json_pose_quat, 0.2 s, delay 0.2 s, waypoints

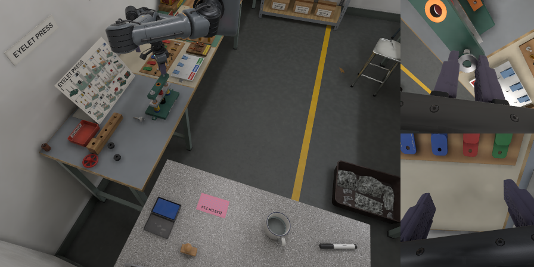R 516 -138 935, 0 0 -100, 0 100 0, 94. L 295 162 1006, 0 0 -100, 52 -86 0, 25. Base. Camera -63 1172 1919, 9 -55 -83, -99 -12 -4
{"right": {"position": [0.516, -0.138, 0.935], "rotation": [0.000, 0.000, 1.000, 0.000], "gripper": 0.094}, "left": {"position": [0.295, 0.162, 1.006], "rotation": [0.000, -0.963, -0.268, 0.000], "gripper": 0.025}, "base": [0.000, 0.000, 0.000]}

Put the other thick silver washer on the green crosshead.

{"right": {"position": [0.517, -0.138, 0.936]}, "left": {"position": [0.295, 0.163, 1.000], "gripper": 0.015}}
